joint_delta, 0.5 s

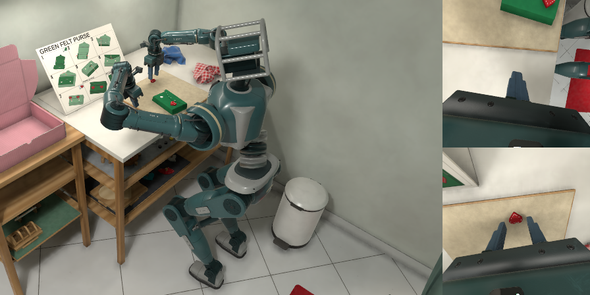R joints 108 18 -119 59 -64 80 28, 596 -159 48, 1 0 -100, 11 -99 0, 44. L joints 110 48 -102 104 117 -76 134, 438 146 98, -5 -33 -94, -99 15 0, 0. Torso joints 244. Base. Camera -572 1257 1154, 34 -69 -64, -82 -55 14

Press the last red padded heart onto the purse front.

R487495478504505470502460 L499500500500500500500501 B500500500
